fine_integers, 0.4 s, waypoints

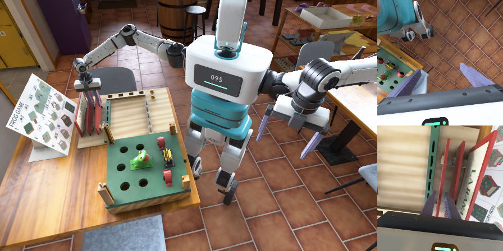R 251 -693 103, 0 0 -100, 67 -74 0, 28. L 319 304 419, 0 0 -100, 0 100 0, 128. Base. Camera 826 232 939, -61 -32 -73, -48 88 2
25088,-69278,10271,-29306,-11256,10,2777,31875,30396,41877,8,31411,0,12800,0,0,0

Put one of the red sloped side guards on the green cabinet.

25079,-69304,5025,-29328,-11260,-4,2777,31878,30399,41878,7,31410,-1,12800,-11,9,1
